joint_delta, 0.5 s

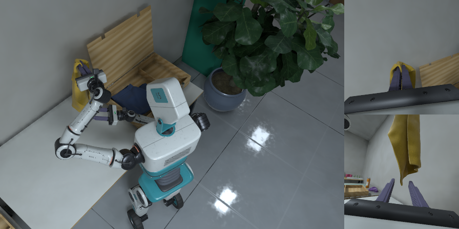R joints 30 -5 -51 82 -60 15 -95, 488 262 1068, 36 89 28, 93 -37 0, 50. L joints 139 55 -72 109 71 -88 51, 480 267 1502, 98 1 -17, 1 -100 0, 4. Torso joints 376. Base. Camera -505 532 2528, 42 -40 -82, -54 -83 13

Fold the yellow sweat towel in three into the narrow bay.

R520472499466498496499500 L499501501500501502498496 B500500500
